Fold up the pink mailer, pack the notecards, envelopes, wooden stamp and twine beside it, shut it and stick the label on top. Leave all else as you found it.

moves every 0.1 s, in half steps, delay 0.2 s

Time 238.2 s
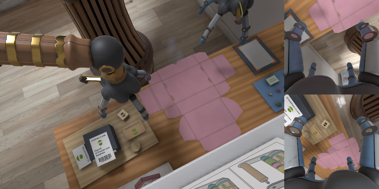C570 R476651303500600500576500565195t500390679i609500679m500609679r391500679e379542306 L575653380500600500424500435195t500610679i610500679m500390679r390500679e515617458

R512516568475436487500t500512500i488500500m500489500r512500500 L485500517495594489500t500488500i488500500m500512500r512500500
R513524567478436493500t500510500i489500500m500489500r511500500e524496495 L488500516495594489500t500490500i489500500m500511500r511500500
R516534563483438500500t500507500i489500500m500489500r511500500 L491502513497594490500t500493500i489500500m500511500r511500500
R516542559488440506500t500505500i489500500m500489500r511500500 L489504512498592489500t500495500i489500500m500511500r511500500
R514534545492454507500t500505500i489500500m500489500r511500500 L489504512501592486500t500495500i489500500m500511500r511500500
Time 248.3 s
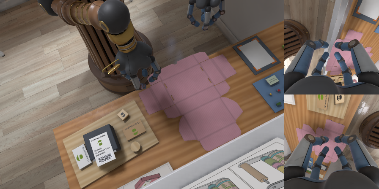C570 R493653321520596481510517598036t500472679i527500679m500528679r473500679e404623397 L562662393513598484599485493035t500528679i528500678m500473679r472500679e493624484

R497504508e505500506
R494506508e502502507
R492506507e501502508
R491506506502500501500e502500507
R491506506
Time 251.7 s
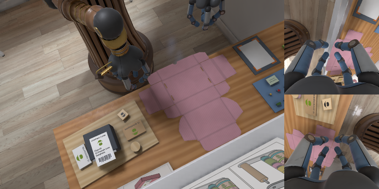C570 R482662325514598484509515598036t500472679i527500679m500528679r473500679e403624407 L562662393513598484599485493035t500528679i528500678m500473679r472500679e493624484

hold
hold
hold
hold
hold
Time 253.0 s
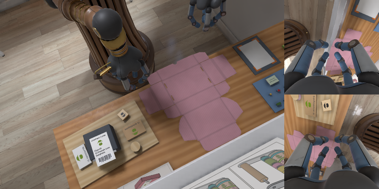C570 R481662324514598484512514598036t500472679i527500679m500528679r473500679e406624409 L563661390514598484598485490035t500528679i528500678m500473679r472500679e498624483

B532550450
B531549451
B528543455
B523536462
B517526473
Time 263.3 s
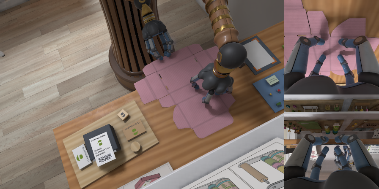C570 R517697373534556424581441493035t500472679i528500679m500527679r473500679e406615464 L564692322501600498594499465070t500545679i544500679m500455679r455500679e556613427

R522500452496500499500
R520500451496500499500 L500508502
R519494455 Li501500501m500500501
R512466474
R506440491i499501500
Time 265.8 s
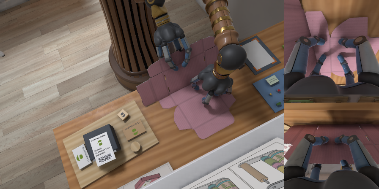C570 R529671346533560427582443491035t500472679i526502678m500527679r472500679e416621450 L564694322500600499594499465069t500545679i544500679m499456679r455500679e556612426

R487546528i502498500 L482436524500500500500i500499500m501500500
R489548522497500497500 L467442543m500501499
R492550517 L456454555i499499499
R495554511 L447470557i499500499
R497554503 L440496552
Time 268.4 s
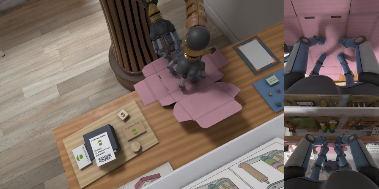C570 R526693371536557426581442494037t500471680i529499679m500527679r472500679e410617460 L540694342500600500594500465070t500545679i545500679m500455679r455500679e546621446

R506466485498500500500t500503498i497502499
R509468481496500499500t500504498i496502499
R511472478495500497500 Lm500499501
R514476475493500496500t500505497i495503498 Li502500501
R511482480t500506497 Lr501499499
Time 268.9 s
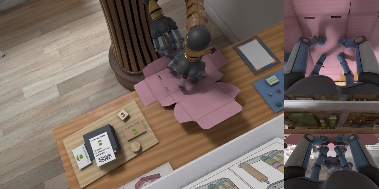C570 R527685367536557426581442495038t500469680i530498680m500527679r472500679e410617460 L540693342499600501594501465069t500545679i544500678m499456678r455500679e546620445

R505490489t500505498i493505497 Li503499502
R496504507500500500500t500502499i493504497m500499499r501500499 Lm501497502
R487524530506500501500t500503499i489502496m500493497r507500497
R480522540505500503500 Li504499502m501497501
R481496537t500498501i501501500m500502501r498500501 Lm502496501
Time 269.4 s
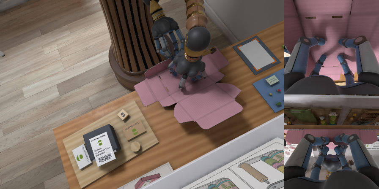C570 R528683366536556425581441496033t500474677i528499679m500527678r473500678e411618459 L540694342500600500594500465068t500545679i543501679m499457679r455500679e546621446

R487474530t500497502i505501502
R487468528i506501502 Li505498502
R491476522i503501501 Li506498502m502495502r500500501
R495488511i501500500
Ri499500500 Lm502495502
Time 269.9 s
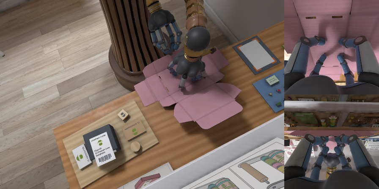C570 R524680374536558427582442494035t500472679i528500679m500527678r473500678e406615464 L540694342500600500594500465068t500545679i543501679m499456679r455499678e546621446

Li507498501r500501500
Lm502495501r499501500
Li507498502
R494496501502500500500t500497500i503500500m500503501r497500501 L501506506t500498500i500499501m501500501r503501500
R463482491504500499500t500492500i508500500m500509501r491500501 L504490509t500492500i492500500m500508500r508501500
R433468478506498499500t500487500i513500500m500514500r486500500 L510474511t500489500i489500500m500511500r512500500
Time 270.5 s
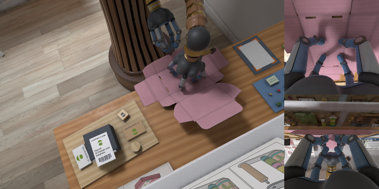C570 R524679374536558427582443494035t500472679i528500679m500527678r473500678e405614465 L540694342500600500594500465069t500545679i545500678m500456679r456499679e546621446

R431468463515496499500t500486500i514500500m500515500r486500500e443486488 L520474511t500488500i487500500m500513500r512500500
R444476452520494501500t500491500m500510500r490500500e452498460 L528488513t500493500m500507500r507500500
R456480444525490500500e466506453 L533500516500498500500t500488495i482500492m500518492r518500492
R460482443529490501500e477508451 L536502515t500498500i497500500m500503500r503500500
R462482444529490501500 L534500514t500495498i492500497m500509497r508500497
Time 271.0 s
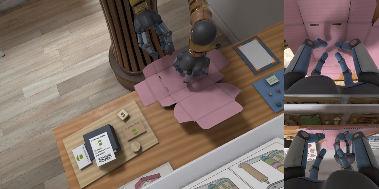C570 R509673366538567436582443490068t500456679i543500679m500544679r457500679e394611464 L545690344500600500594500465042t500530679i531500679m500469679r470500679e546621448

R462482444529490501500 L534500514500498500500t500486493i480500489m500520489r519500489
R461484439533490502500 L533502516t500501501i501500501m500499501r499500501
R461484431537488501500 L531504516t500495498i492500496m500508496r508500496
R462486425539488499500 L529508515t500510506i514500508m500486508r485500508
R478492427537490499500 L522512509500498498500
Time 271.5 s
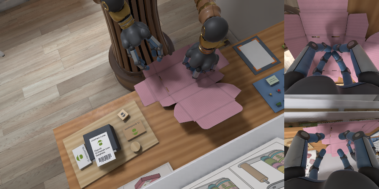C570 R498669350544581462583447482069t500455679i545500679m500544679r455500679e391614450 L554691348499600500594500467018t500521675i517500673m500484673r484500673e547622452

R498502430535492498500 L509514504m500489505
R508508432533494500500 L501516502500500500500r496500502
R516510434531496499500 L500514502
R528514435530496497500
R536518437530498497500
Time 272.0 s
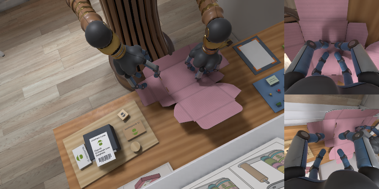C570 R495669331549587494583452473069t500455679i545500679m500544679r455500679e413623431 L558694349500600500595500467034t500527679i527499679m500473678r473500679e547622453

R538520435529498499500 Li501501501m500499501
R538520435527498498500e607478398 Li502501501
R538518435527498498500e583470392 Lr499500501
R533530440525498500500e561464393 Lt500502501m500498501
R531544450521498499500e546460402
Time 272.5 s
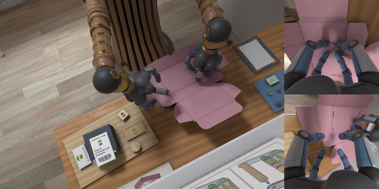C570 R505674314553583520582457463069t500455679i545500679m500544679r455500679e444622405 L558694349500600500595500467034t500527679i527500678m500473678r473500679e547622453

R525556473512500501500
R517560498 Li502501501
R518544519 Lt500503501r498500501
R526516529 Lm499497501
R527496533
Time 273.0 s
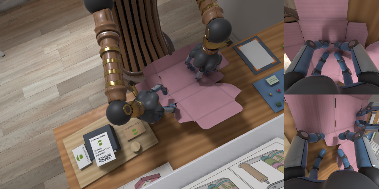C570 R512688306553578533582462458069t500455679i545500679m500544679r455500679e455614384 L558694349500600500595500467034t500527679i527500679m500473678r473500679e547622453

R520488536 Li502501501
R508476537 Li503501501r497500501
R495468540
R497464540
R506466543
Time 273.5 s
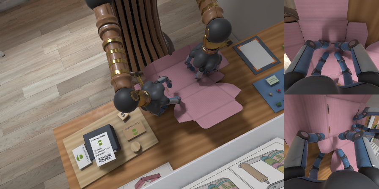C570 R516685315553579531582462458069t500455679i545500679m500544679r454500679e453617392 L558694349500600500594500467035t500527678i527500678m500473678r473500678e547622453

R516472543r503500499 Li503502502m499497502
R519478540
R492476515r504499499 Lt500503502r496499502
R453472489 Lm499496502
R427480505495500495500
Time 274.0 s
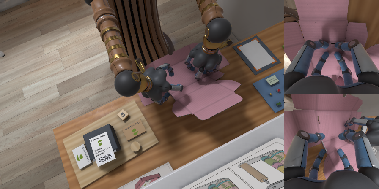C570 R519677325552579531582462458069t500455679i545500679m500544679r454500679e448621402 L558694349500600500594500467035t500527679i527500679m500473679r473500679e547622453

R419496546488498491500 Lt500504501
R420506575484498490500r500501500
R427508583484500490500r499501500
R438520578486500490500 Lm499496502
R451538566487500493500r499500500 Li504501502
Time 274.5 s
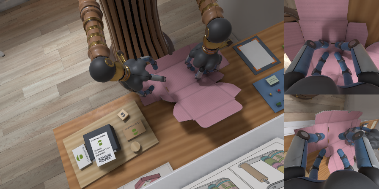C570 R499675334557579523580453463069t500455679i545500679m500544679r457500679e434624415 L558694349500600500595500467036t500529679i527500679m500473679r472500679e547622453

R473554543491500494500
R497564520 Lt500502501
R519552509 Lm499495502r497499501
R535526508 Lt500501501
R537498507
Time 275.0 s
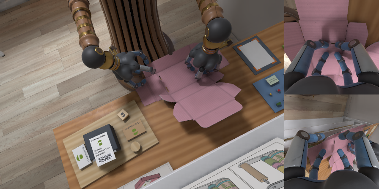C570 R492687346561578517578447467069t500455679i545500679m500544679r456500679e417623433 L558694349500600500595500467037t500529679i527500679m500473679r472500679e547622453

R532476504
R528464496
R528458488
R533462483 Lt500501501r498500501
R539468483
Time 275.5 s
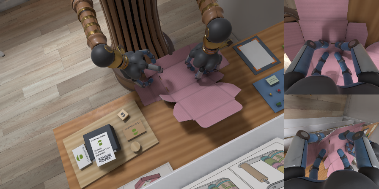C570 R501684346560578517578447467071t500454679i545500679m500544679r456500679e419624431 L558694349500600500595500467036t500528679i527500679m500472679r472500679e547622453

R540474487
R535480492t500502499
R505476487 Li504501502r498501501
R458470478t500502499 Li505501501
R447474479500500500500
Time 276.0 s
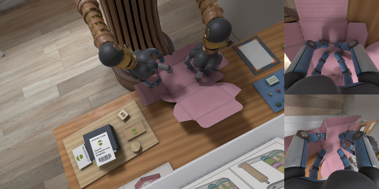C570 R510676342560578517578447467070t500455679i545500679m500544679r456500679e425624425 L558694349500600500595500467036t500528679i528500679m500472679r472499679e547622453

R473488492
Lm499496501r499501500
Rt500499500 Li502500501
Lm499497501
Li501500501
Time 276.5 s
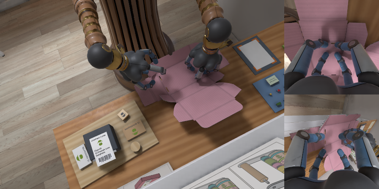C570 R502673338560578517578447467069t500456678i545500679m500544679r456500679e425624425 L558694349500600500595500467036t500528679i530500679m500472679r471500679e547622453

Lt500501500
hold
Re493500494 Li500500501r500501500
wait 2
R470504513480506506500t500501500i497500500m500497500r502500500 Li500500501r501500500
R442508527462510512500t500507500i492500500m500492500r507500500 Lm500498502r501500501
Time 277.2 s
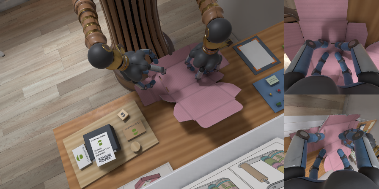C570 R503673339560578517578447467070t500455678i545500679m500544679r456500679e424624424 L558694349500600500594500467037t500528679i529500679m499471679r471500679e547622453

R430508537456512514500t500511500i487500500m500488500r511500500e400478608 Li499500501
R433510538454514514500t500511500i488500500m500488500r512500500e408466612 Lm500499501
R440516535454518514500i494500500m500494500r505500500 Lr501500500
R445522530453520516500t500504501i496500500m500496500r505500500 Lt500499500i499499500
R460534519459526515500t500502499i495500498m500495498r504500498
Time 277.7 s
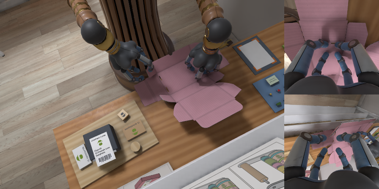C570 R489675344552585487581447476049t500465678i533500679m500534679r465500679e404620445 L558694349500600500594500467037t500528679i529501680m499472679r472501680e547622453

R477544509464530512500t500510495i482500492m500482492r517500493 Li498499500m501499501
R487550503467532511500t500503499i496500498m500496498r504500499
R493548502471532508500t500507498i491500496m500491496r509500496 Lr502499500
R502542500476528507500t500496503i510500504m500509504r492500504e563498548 Li498498500m501499500r501499499
R503540497478526505500e562502533 Lr501499499
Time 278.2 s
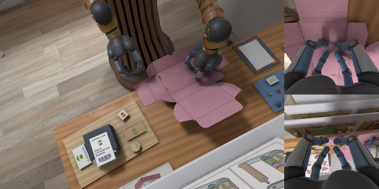C570 R478685346532579447583449475026t500474676i520500675m500520675r478500675e397611467 L558694349500600500594500467036t500527679i528501679m500472679r472501679e547622452

R503540495478526505500m500509504e564502526
R510534486475522502500e570504519 Lt500501500r499500500
R520524470472512497500e560510500 Li500499500
R525514457474504496500e535518475
R526504451482500496500e520522461
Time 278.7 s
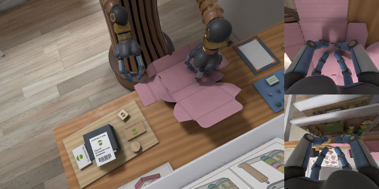C570 R478695343514566426578447467039t500471679i529500678m500529679r470500679e414611476 L558694349500600500595500467036t500527679i527500679m499472679r473500678e547622452

R524486459487488509500
R518464478490470535500 Li501498500m502500501
R517448496487458553500
R522446503486456556500 Lt500501501
R525452506486456556500
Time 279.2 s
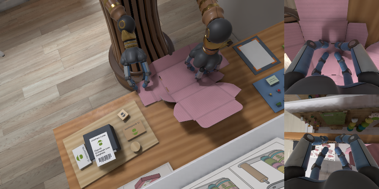C570 R485693332516554418585450484040t500470679i530500679m500530679r470500679e416615468 L558694349500600500595500467036t500527678i527500679m500472679r473500678e547622452

R529454509488454557500i499500500 Li501500500
R534458512488454557500 Li500501500
R538460513486454556500i498500500
R543462518487454554500i497501499 Li500501500
R550464524487452553500 Lt500501500
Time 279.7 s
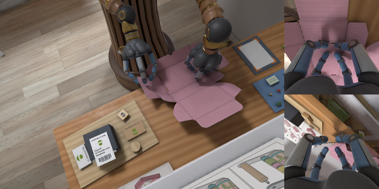C570 R492680334522556420596502528040t500470679i532499680m500530679r470500679e403616460 L558694349500600500595500467036t500528679i528499679m500472679r473500679e547622453

R555470528487452553500
R558476532488452551500i496501498
R561484537489452547500
R561494539489452545500i495502498 Lm501498501
R558506541490452543500 Lt500501501
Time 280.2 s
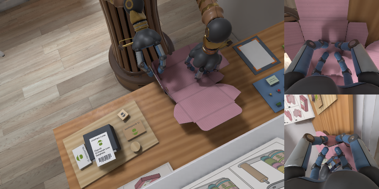C570 R506672341528559425561549562040t500470679i532499680m500530679r470500679e398618448 L558694349500600500595500467036t500528679i528500679m501473679r473500678e547622453

R559516539490450541500i495502498 Lm500498501
R555526538494450544500
R549536534498448545500 Li500501501
R537532527500460535500 Lm499498501
R517514514502480517500i495503498
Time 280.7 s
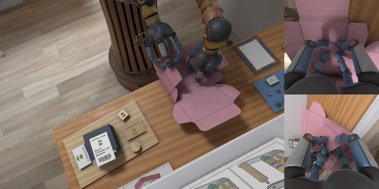C570 R522675351535566434503570571040t500470679i531499679m500530679r470500679e402620438 L558694349500600500594500467036t500528679i528500679m501472679r473500679e547622453

R491492496502510490500
R462470477503542460500i494504498
R438460460507562444500i495504498 Lm498498501
R423466453510568441500i498503499
R419484450513570439500
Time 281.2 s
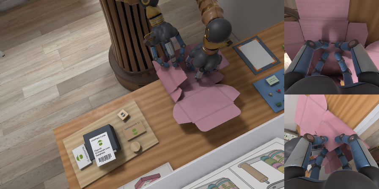C570 R523676352535568436497569572040t500470679i528500678m500530679r470500679e403621437 L558694349500600500594500467036t500527679i528500679m501472679r473500679e547622453

R418504449513570435500i501500500
R428500474511556445500i502499501 Lm498498501
R448474527505528472500i503498502
R471460553i503498501 Lt500502501
R488474534 Lm497498501
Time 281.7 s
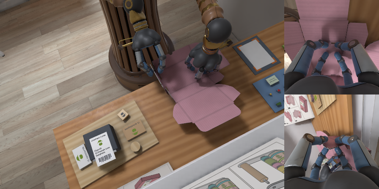C570 R502672340527559424571541557040t500470679i527502677m500530679r470500679e398617451 L558694349500600500594500467035t500527679i527500679m501472679r473500679e547622453

R498492510i501499500
Li501501501
hold
hold
R516496504516522485500t500502500i499500500m500498500r502500500 L503470505t500505501i504502500m498496501r498500500
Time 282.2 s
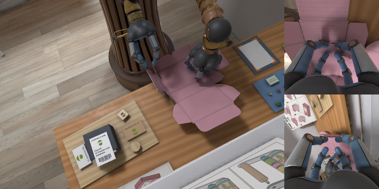C570 R499667347526558423574539555040t500470679i529500678m500530679r470500679e393614456 L558694349500600500594500467036t500527679i527500679m500472679r473500679e547622452

R532494504532542469500t500505498i494500497m500493497r507500497 L509432506499494504500t500511500i510502500m498489501r492500500
R540492503539550464500t500502500i499500500m500498500r502500500 L525420506499474512500t500513500i514500500m501487500r487500501
R540494505541550467500t500505498i493500497m500492497r508500497 L538430505501454521500t500512499i514499500m502487499r485500500
R538494503541548467500t500499501i502500502m500502501r498500501 L544448504502442525500
R539496501541546465500t500498501 L546466505502438527500r494500500
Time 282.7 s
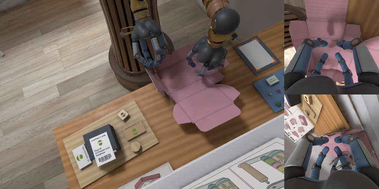C570 R504667347519568429591514539032t500474678i526500677m500526678r474500677e403617455 L560683350497600499597503475055t500538679i535501679m498463679r466500679e548622453

R544498496547542468500r496500502 L544476504502438527500t500501500
R547502491551532475500m500502501 L545478502504440528500
R544510478550500496500 L543484500506440528500
R540518469544464515500 L542490496507440530500
R533518467534442522500 L538498488511442531500
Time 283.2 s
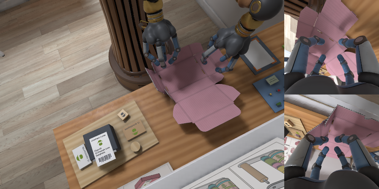C570 R515667347518587454598478496035t500472679i528500679m500527678r473500679e422623443 L572673350474596493591527531070t500545679i545500679m500455679r456500679e552622451

R524520469526436527500 L537506484515444532500
R519524472522434528500 L536514480519446533500
R521530474519436525500 L532522477518450535500
R516546477516448520500 L524536477517456531500
R510560484511462515500 L517552481515464524500
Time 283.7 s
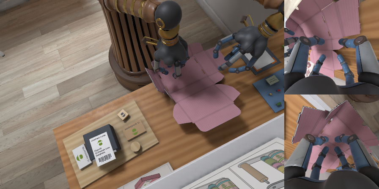C570 R524674340510599489592495539036t500472679i528500679m500528679r472500679e440624416 L582674346453587484550541576070t500545679i545500679m500455679r455500679e559619445

R504568493506480508500 L503560488507480514500
R500566500 L493558496501492504500
R498550501 L491534502
R498534501 L491510502
R498518501 L480498497
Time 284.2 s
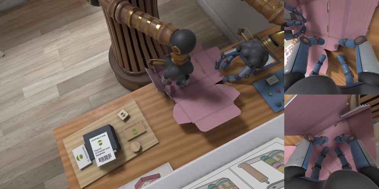C570 R526690336499600501577500564036t500472679i528500679m500528679r472500679e448621405 L585687341441578479519539590070t500545679i545500679m500455679r455500679e565616438

L465498494
L458496496
L460490505
Rr499500500 L469478519
L475468527
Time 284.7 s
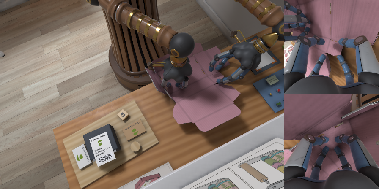C570 R526694336500600500577500564035t500473679i528500679m500527679r473500679e448621405 L579688340442578479520539590070t500545679i545500679m500455679r455500679e562617440

L471466526
Rm500501501 L466466521r502500499
Rt500499501 L460470513
L461476509r504501499
Ri500501501 L489476512
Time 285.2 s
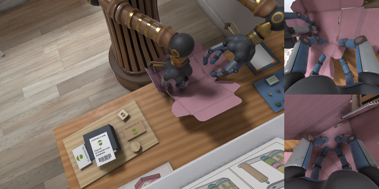C570 R526694336500600500577500564035t500473679i528500679m500527679r473500678e448621405 L571681346442579478520539590070t500545679i545500679m500455679r453500679e556621449

L522476520
Rt500498501 L532480545496502499500r504500499
L524488574491502496500r503499499
L501498597487500495500r501499500
L483506607483500494500r499499500
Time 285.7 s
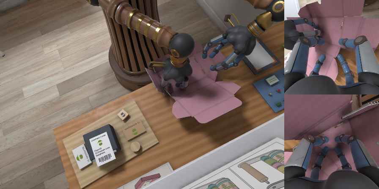C570 R526694336500600500577500564035t500473679i528500679m500528679r472500678e448621405 L571675352442579478520540589070t500545679i545500679m500455679r456501679e553622454

L474510609483500492500r498500501
Rt500498501i500501500 L473516603485500492500
Rm500502501 L478534573489500495500
L480554539494500499500
L483560510498500500500
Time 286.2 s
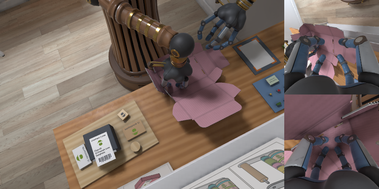C570 R526694336500600500577500564035t500473679i528500679m500527679r472500678e448621405 L568676379448579466523551583070t500545679i545500679m500455679r456500679e537624482

L483554494
Rt500497501 L476532482
L469506474
L475484474
L488468474
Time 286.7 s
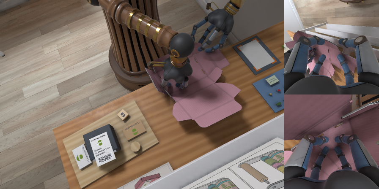C570 R526694336500600500577500564035t500473679i528500679m500527679r472500678e448621405 L563689382448578464524553581070t500545679i545500679m500455679r456500679e534624487

L494460472
L496460466
Rm499503501r500500501 L490466463
Ri500502501 L485470461t500498500
L485476470
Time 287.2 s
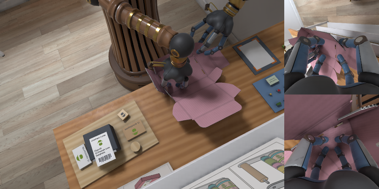C570 R526694336500600500577500564035t500472679i528500679m500527679r472500678e448621405 L560682374449578464524553582071t500546679i545500679m500455679r456500679e536624484

L494478482
L523474508t500497499
L547472528
Rt500497502 L538482523
L514494510t500499500
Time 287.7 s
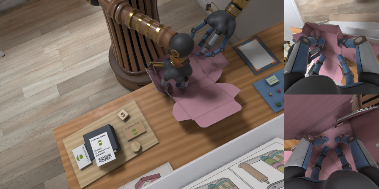C570 R526694336500600500577500564036t500472679i527500679m500528679r473500679e448621405 L559675368449578464524553582070t500545679i545500679m500455679r456500679e538625480

Lt500501500
Ri501501500r499499500
hold
Ri501500500m500501501r498499500
L496498499
